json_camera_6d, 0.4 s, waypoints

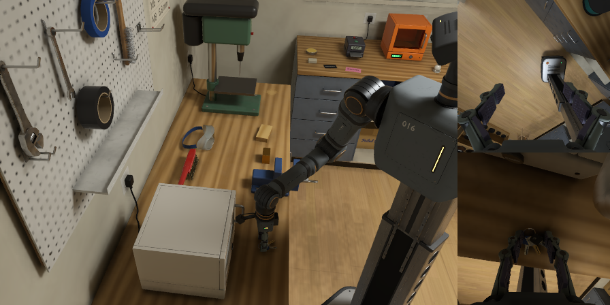R 124 326 1409, -1 79 62, -6 -62 78, 42. L 481 282 676, -1 79 62, -61 -49 62, 106. Camera 1146, 1 -79 -62
{"right": {"position": [0.124, 0.326, 1.409], "rotation": [-0.998, 0.035, -0.052, -0.062, -0.617, 0.785], "gripper": 0.042}, "left": {"position": [0.481, 0.282, 0.676], "rotation": [-0.793, 0.371, -0.483, -0.609, -0.493, 0.621], "gripper": 0.106}}

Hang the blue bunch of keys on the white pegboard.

{"right": {"position": [0.123, 0.218, 1.307], "rotation": [-0.985, -0.166, -0.053, 0.059, -0.605, 0.794], "gripper": 0.033}, "left": {"position": [0.481, 0.281, 0.677], "rotation": [-0.793, 0.370, -0.484, -0.609, -0.493, 0.621], "gripper": 0.106}}
